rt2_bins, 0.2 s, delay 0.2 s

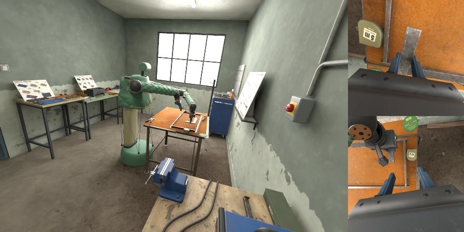R 729 -275 270, 42 8 -91, 17 -98 0, 60. L 852 -178 95, 0 1 -100, -1 100 1, 29. Base. Camera 1075 -1924 736, -24 92 -32, 96 28 9

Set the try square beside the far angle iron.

0 128 128 128 128 128 128 116 133 119 108 127 128 128 255 128 128 128
